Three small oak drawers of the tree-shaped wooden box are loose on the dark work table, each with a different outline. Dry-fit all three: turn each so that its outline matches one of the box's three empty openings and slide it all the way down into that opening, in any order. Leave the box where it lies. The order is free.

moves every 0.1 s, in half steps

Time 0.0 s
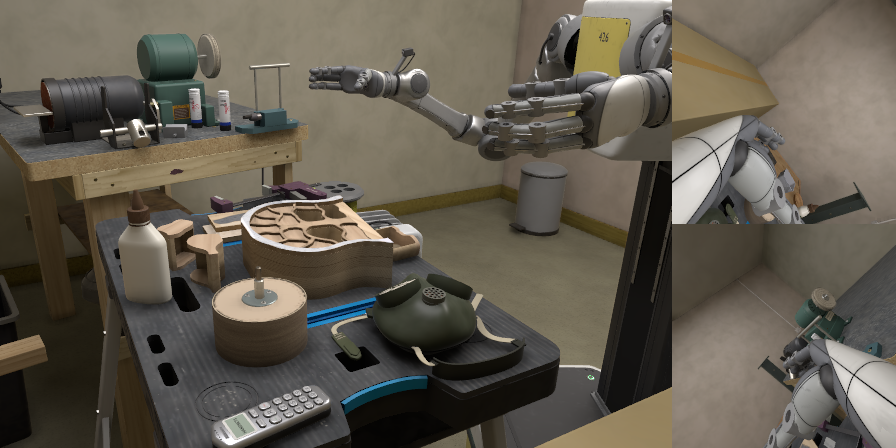C521 R500540595451499413414489549104t509490633i525612635m507613635r489613631e615588656 L551524416410506544542482589104t509510633i525388635m506387635r489387631e652591414

R502498500 L502498500
R502492500 L502492500
R502478500e498482500 L502478500e498482498
R502462500e500464500 L502462502e500464502
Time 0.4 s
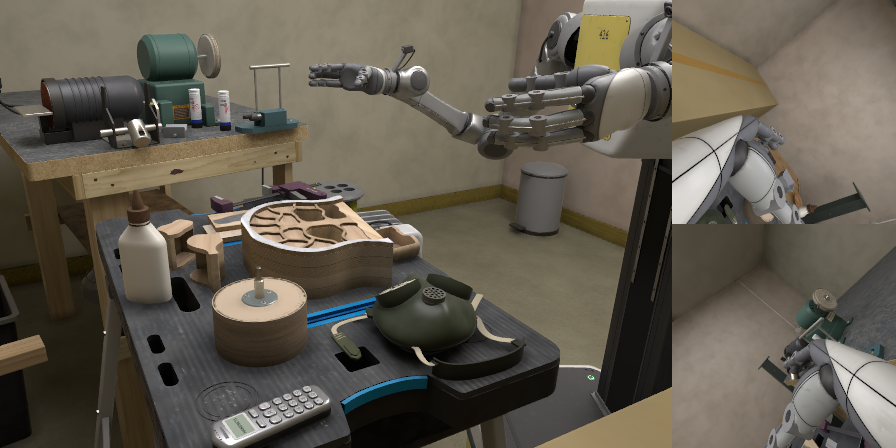C521 R500537595451499413414489549104t509490633i525612635m507613635r489613631e614587656 L551521415410506544542482589104t509510633i525388635m506387635r489387631e652590413

R504454502e500452500 L504454502e500456504
R504458502e502456500 L504458502e500458504
R502468500e500464500 L502468500e502468504
R500484500 L500484500
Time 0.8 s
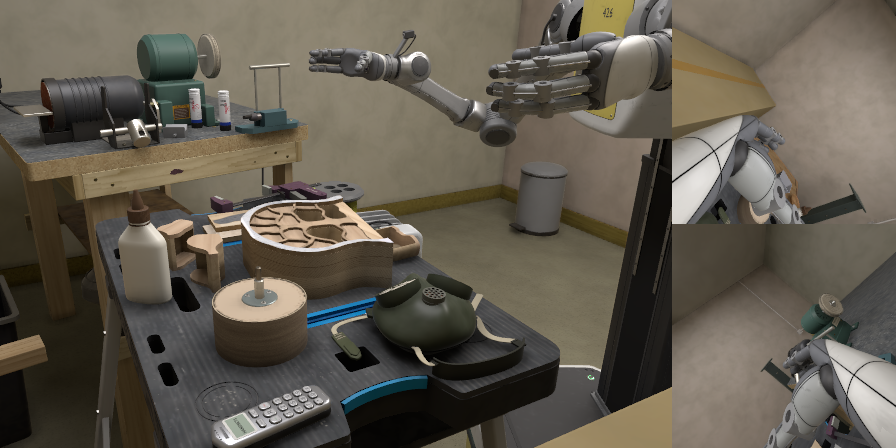C521 R500529595451499413414489549104t509490633i525612635m507613635r489613631e615578656 L551514416410506544542482589104t509510633i525388635m506387635r489387631e652581414

L502496500
R502498500
hold
hold
hold
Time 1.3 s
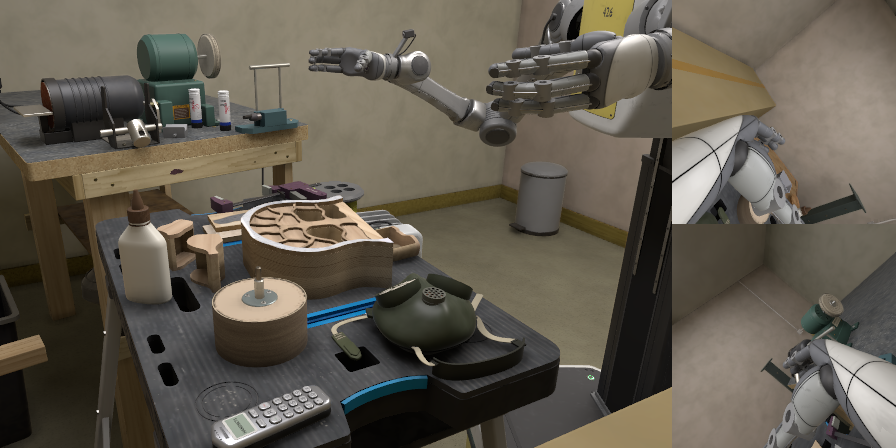C521 R500529595451499413414489549104t509490633i525612635m507613635r489613631e615577656 L551514416410506544542482589104t509510633i525388635m506387635r489387631e652581414

Li499500500m500507500r500502500
Li496500500m499528494r499521500
Li493500500m499554474r499555485
Li493500500m500554451r500562458
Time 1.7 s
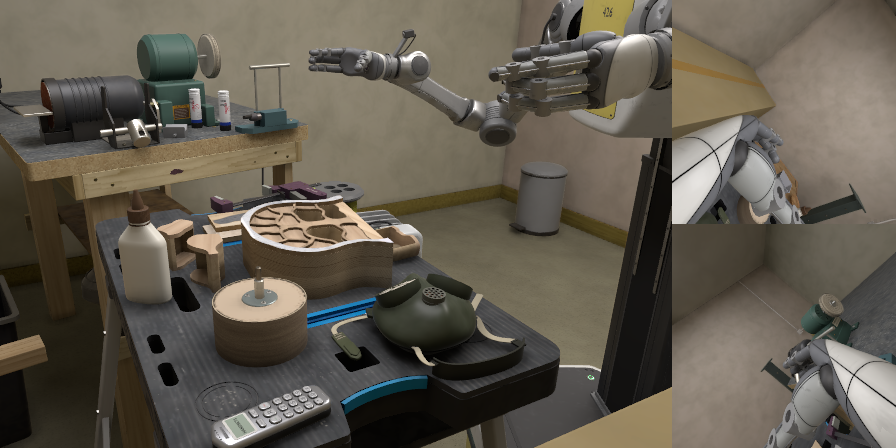C521 R500529595451499413414489549104t509490633i525612635m507613635r489613631e615577656 L551514416410506544542482589083t509510633i519388635m506433619r487429624e652581414

Lm501532458r501543444
Lm501510477r502515458
Lm501502492
Lm500501494r501500494
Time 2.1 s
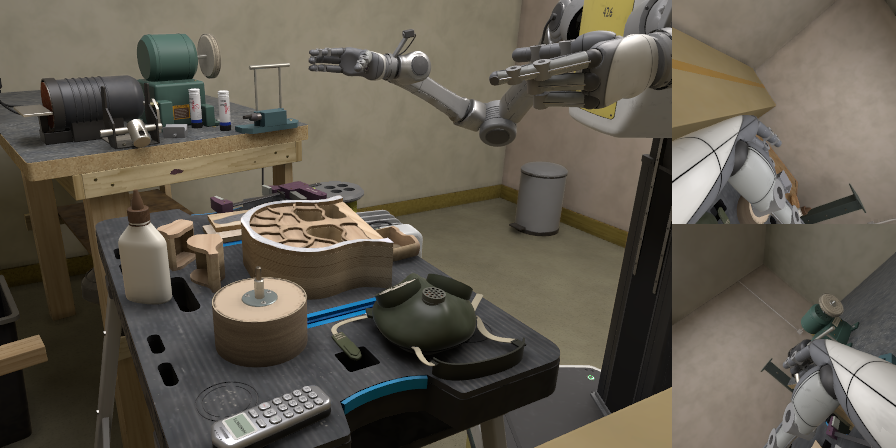C521 R500529595451499413414489549104t509490633i525612635m507613635r489613631e615577656 L551514416410506544542482589074t509510633i517388634m507453584r489457573e652581414

hold
hold
L496498502506502502500
L482500507516506501500
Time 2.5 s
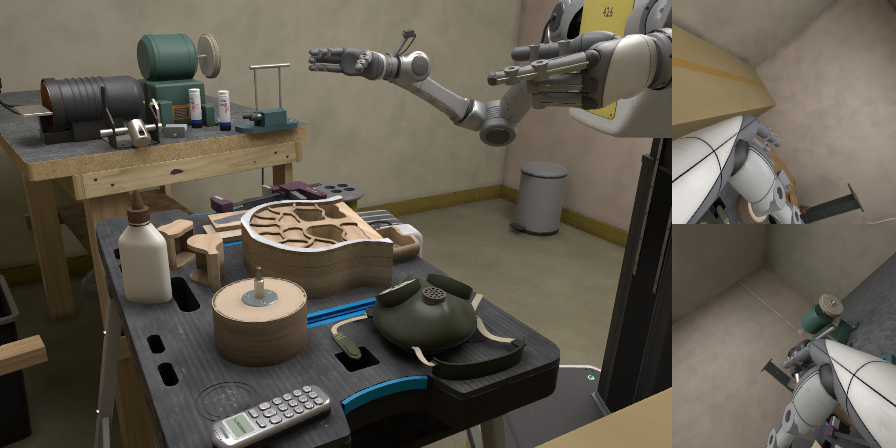C521 R500529595451499413414489549104t509490633i525612635m507613635r489613631e615577656 L550513416411504545543479588073t509510633i517388634m506453580r490457571e652581414

L468504510530510500500e470502498
L453508515542514500500e462500496
L439508521554516499500e448502497
L426510530564520497500e434502498
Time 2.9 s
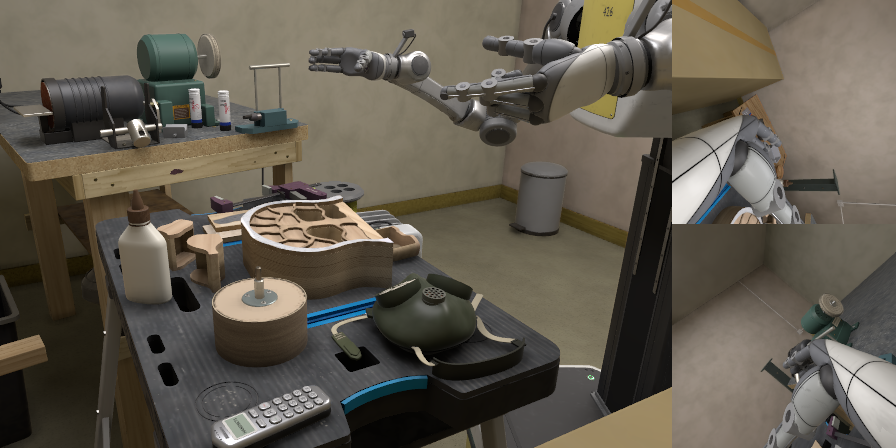C521 R500529595451499413414489549104t509490633i525612635m507613635r489613631e615577656 L539515420416487553552452571073t509510633i517388634m506453580r490457571e643581414

L412514541574524490500e424500498
L399520552583526483500e412496499
L387524564589526475500e404490501
L378530581592528465500e396484504
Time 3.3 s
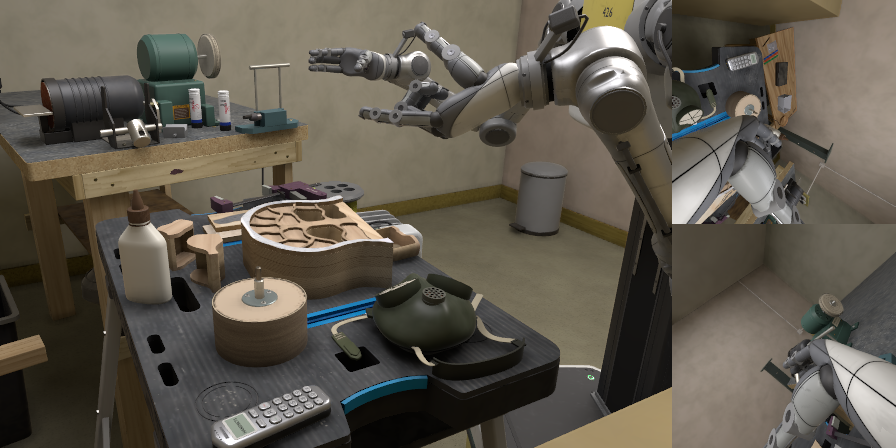C521 R500529595451499413414489549104t509490633i525612635m507613635r489613631e615577656 L516518432423465553551416518073t509510633i517388634m506453580r490457571e625581414

L375536597592526453500e390476506
L374544613591526441500e384468508
L377552625586522429500e383460512
L385560634580518418500e383452514
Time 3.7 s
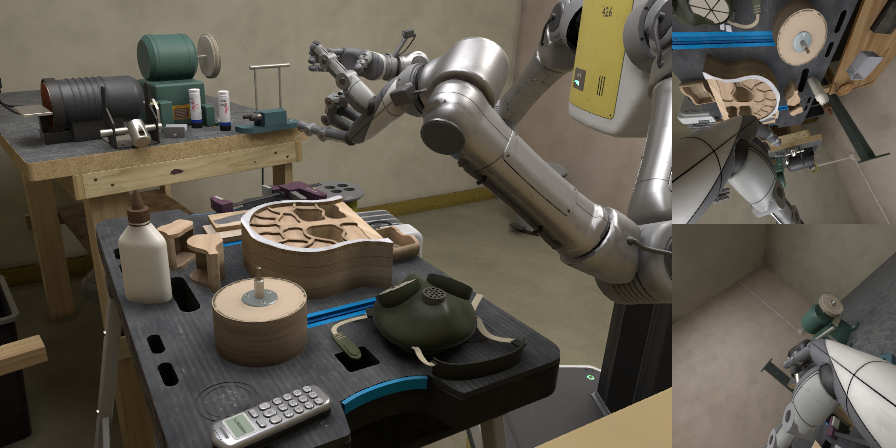C521 R500529595451499413414489549104t509490633i525612635m507613635r489613631e615577656 L489529455415469543508412453073t509510633i517388634m506453580r490457571e602575416

L397566640569512410500e385442518
L411572637561506403500e387436522
L427578626551498399500e393430524
L442580609538488398500e401424525
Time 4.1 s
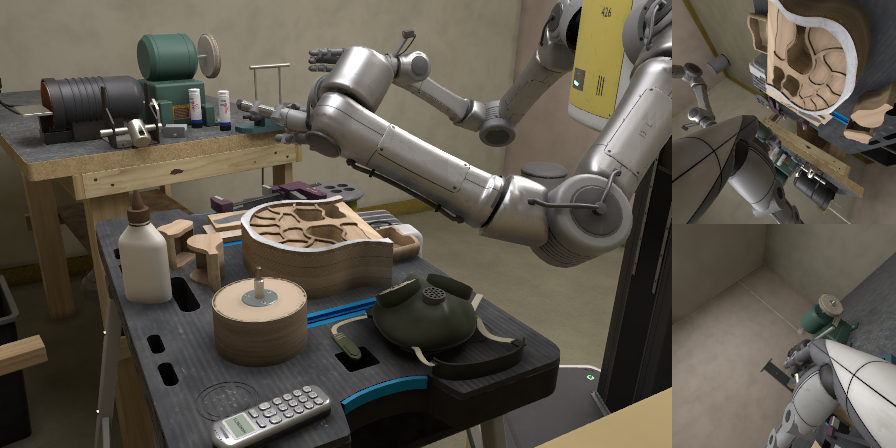C521 R500529595451499413414489549104t509490633i525612635m507613635r489613631e615577656 L470547483410514540458453422073t509510633i517388634m506453580r490457571e579563421

L453576587526480398500e407418527
L459570564519472401500e417416529
L464562540513462407500e424416530
L467548514507454415500e435416528
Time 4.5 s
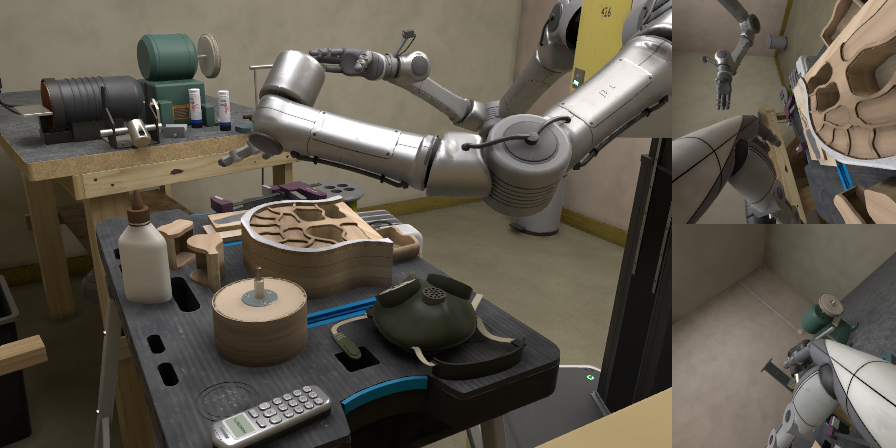C521 R500529595451499413414489549104t509490633i525612635m507613635r489613631e615577656 L462564495431567527461496408073t509510633i517388634m506453580r490457571e561546426

L468534494504450426500e443418527
L467520478501446436500e451420527
L468508466499446446500e459428526
L468496458498446456500e469436524
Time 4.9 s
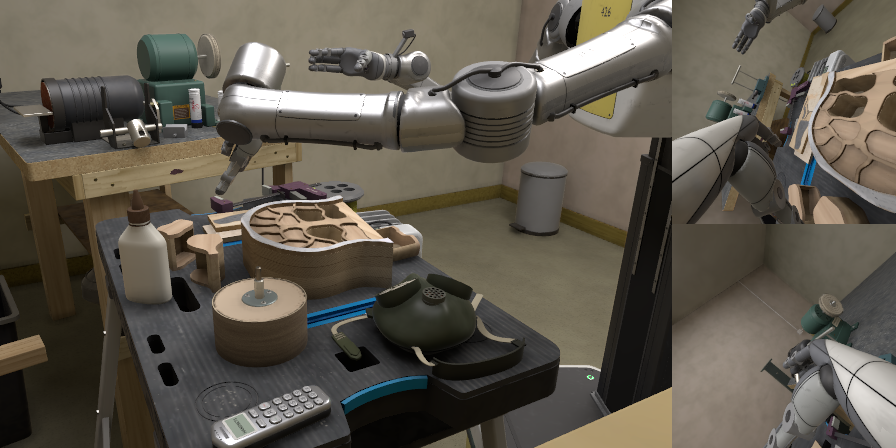C521 R500529595451499413414489549104t509490633i525612635m507613635r489613631e615577656 L456569489462592506500507400073t509510633i517388634m506453580r490457571e552530431

L470488456498450466500e473444521
L474482457499456474500e479452519
L478478461499462480500e485458517
L482480469499468486500e489468515
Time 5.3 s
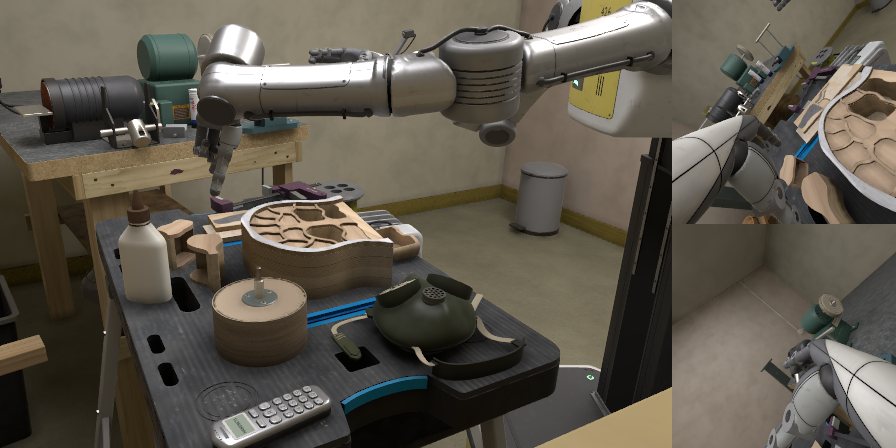C521 R500529595451499413414489549104t509490633i525612635m507613635r489613631e615577656 L450566480480598496531503405073t509510633i517388634m506453580r490457571e547519434

L489484479500478492500e491480513
L495490488500488496500e495490510
hold
L502498498
hold
L504498500
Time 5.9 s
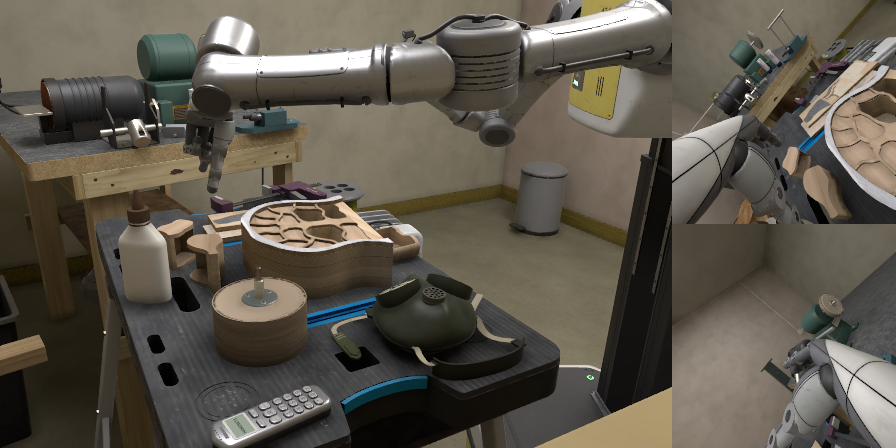C521 R500529595451499413414489549104t509490633i525612635m507613635r489613631e615577656 L449564477483598495539502408073t509510633i517388634m506453580r490457571e547515435

hold
hold
hold
L504510500
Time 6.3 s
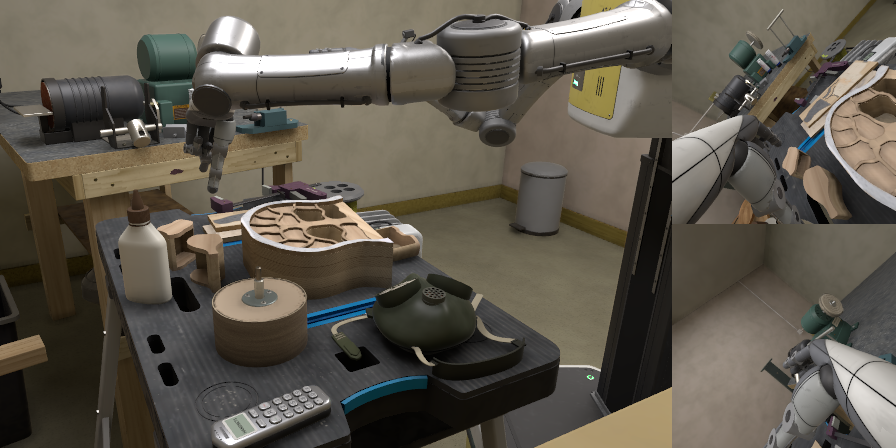C521 R500529595451499413414489549104t509490633i525612635m507613635r489613631e615577656 L449565477483598495539502408073t509510633i517388634m506453580r490457571e547515434

L504524500
L502544500
L502556498
R502498500 L502564498
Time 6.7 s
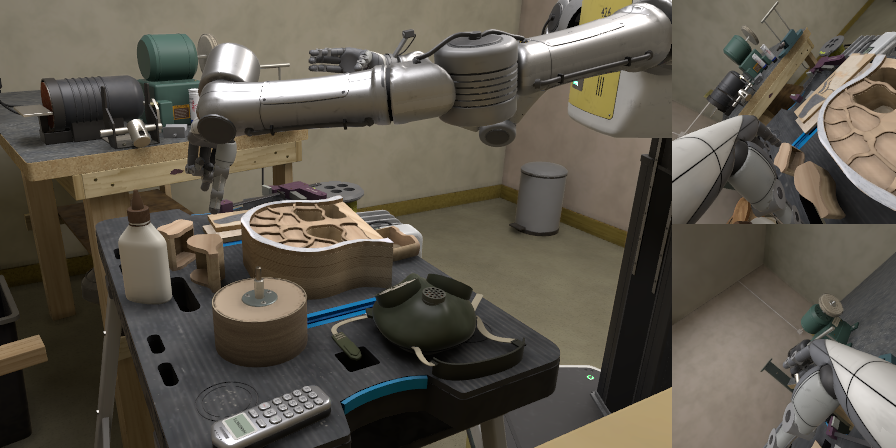C521 R500529595451499413414489549104t509490633i525612635m507613635r489613631e615577656 L449575477483598495539502408073t509510633i517388634m506453580r490457571e547520436

L502560498
L502546502
L502528500
L504510500
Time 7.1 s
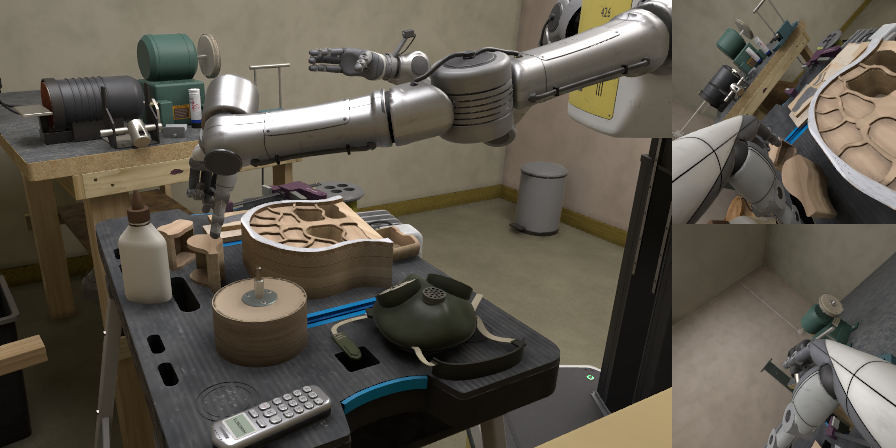C521 R500529595451499413414489549104t509490633i525612635m507613635r489613631e615577656 L449584477483598495539502408073t509510633i517388634m506453580r490457571e547526439

L504502498
hold
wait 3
L506496500
L506494500502500500500
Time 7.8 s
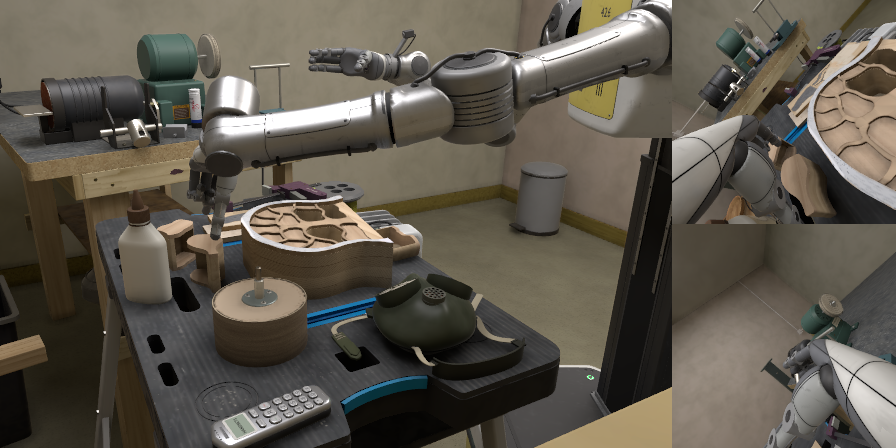C521 R500529595451499413414489549104t509490633i525612635m507613635r489613631e615577656 L449584477483598495539502408073t509510633i517388634m506453580r490457571e547526438

hold
hold
hold
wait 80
L502508500
